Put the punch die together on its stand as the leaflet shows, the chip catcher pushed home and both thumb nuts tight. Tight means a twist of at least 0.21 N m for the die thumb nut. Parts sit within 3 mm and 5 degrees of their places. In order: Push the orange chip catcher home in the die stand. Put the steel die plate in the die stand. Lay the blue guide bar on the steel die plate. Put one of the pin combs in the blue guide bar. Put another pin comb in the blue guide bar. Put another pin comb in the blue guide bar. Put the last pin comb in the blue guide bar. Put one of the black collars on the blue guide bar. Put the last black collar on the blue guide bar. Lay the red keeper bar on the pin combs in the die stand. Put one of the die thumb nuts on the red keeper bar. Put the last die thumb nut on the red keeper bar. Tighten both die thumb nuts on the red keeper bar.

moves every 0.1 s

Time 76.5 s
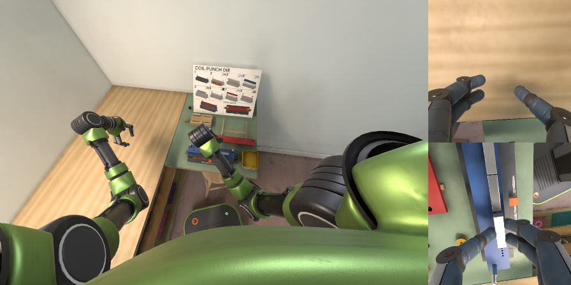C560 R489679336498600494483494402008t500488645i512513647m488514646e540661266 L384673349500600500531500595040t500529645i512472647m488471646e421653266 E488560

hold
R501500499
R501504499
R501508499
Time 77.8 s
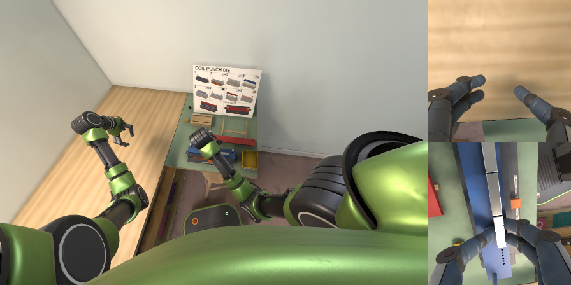C560 R489684336498600495483494402009t500487645i512513647m488514646e542661264 L384673349500600500531500595040t500529645i512472647m488471646e421653266 E488560

R501499499t500498500i500502500m500502500
R501489499t500497500i500503500m500503500
R500480502t500495500i500504500m500504500
R496476517501500500500t500493500i500505500m500505500
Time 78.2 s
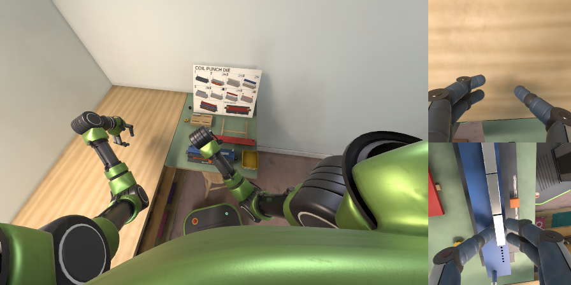C560 R489681336498600495483494402015t500484645i512516647m488517647e541661265 L384673349500600500531500595040t500529645i512472647m488471646e421653266 E488560

R492480535t500495500m500503500
R487488551m500502500
R485494561501499499500
R484498566502499499500
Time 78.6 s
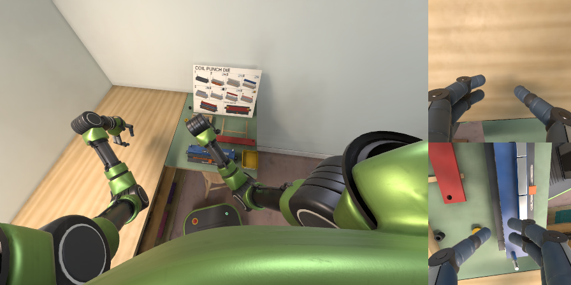C560 R486677350499600495484495401023t500479645i512520647m488520647e533658276 L384673349500600500531500595040t500529645i512472647m488471646e421653266 E488560

R483499568
R483500568503499500500
R484500568
R484500568
